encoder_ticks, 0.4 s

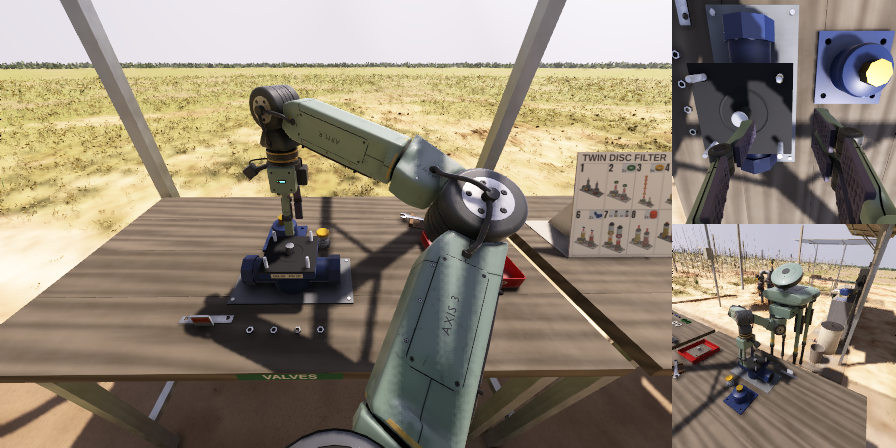R joints 40 115 -73 93 -63 104 -30, 693 103 157, 0 0 -100, 100 0 0, 58. Torso joints 558. Base. Camera 244 -1 465, 82 -1 -58, -1 -100 0
2504,3362,1214,3103,1334,3230,1707,58,558,0,0,2048

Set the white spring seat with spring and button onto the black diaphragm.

2491,3302,1140,2977,1239,3212,1558,58,558,0,0,2048
